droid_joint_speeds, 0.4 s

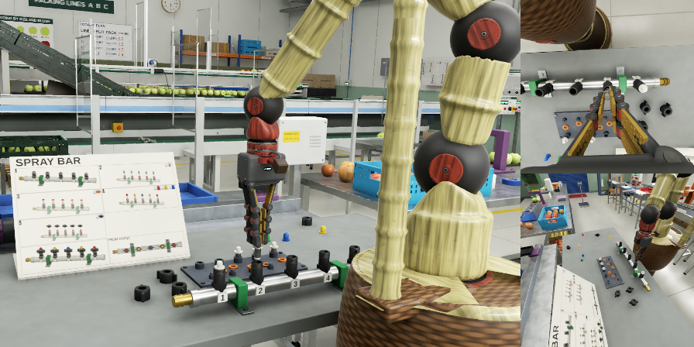R joints -33 -9 37 118 0 35 34, 344 206 1001, 0 -1 -100, 1 100 -1, 10. Torso joints 265. Base. Camera -601 763 1337, 85 -50 -18, -50 -87 4

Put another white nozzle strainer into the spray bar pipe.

[0.00, 0.04, 0.05, -0.01, 0.00, -0.09, 0.00, 0.95, 0.000, 0.000, 0.000, 0.000]
